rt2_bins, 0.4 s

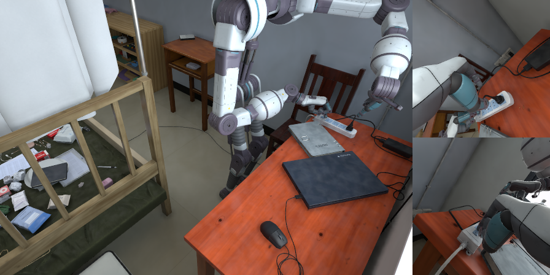R 368 221 456, 52 23 -82, 75 34 57, 0, tips 30 55 100, 26 61 154, 8 54 93. L 538 213 573, -34 5 -94, 0 -100 -5, 24, tips 22 -27 153, 22 -88 155, 9 -54 93. Base. Camera 728 -1124 1323, -53 55 -64, 72 69 -1

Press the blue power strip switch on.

0 128 128 120 128 128 128 255 128 128 128 128 128 128 128 128 128 128 128 132 128 127 128 205 128 128 128 128 128 128 128 128 128 128 128 128
